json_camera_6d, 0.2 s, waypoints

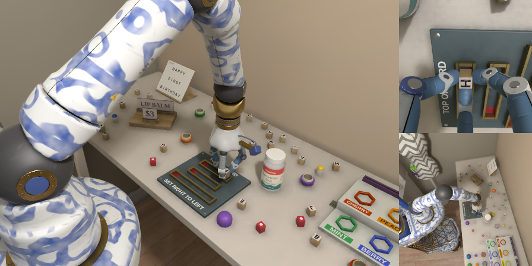R 69 101 901, 0 82 57, -97 14 -22, 13, tips 0 -16 147, 14 8 147, -10 5 145. Base. Camera 1361, 0 -83 -56
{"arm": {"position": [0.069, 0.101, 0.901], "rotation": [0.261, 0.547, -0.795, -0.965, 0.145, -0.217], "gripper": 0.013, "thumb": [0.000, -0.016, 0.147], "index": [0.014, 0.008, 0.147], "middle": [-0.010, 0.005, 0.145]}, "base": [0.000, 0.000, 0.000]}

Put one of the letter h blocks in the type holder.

{"arm": {"position": [0.069, 0.105, 0.903], "rotation": [0.260, 0.547, -0.795, -0.966, 0.146, -0.216], "gripper": 0.000, "thumb": [0.000, -0.010, 0.144], "index": [0.008, 0.001, 0.143], "middle": [-0.009, 0.004, 0.144]}, "base": [0.000, 0.000, 0.000]}
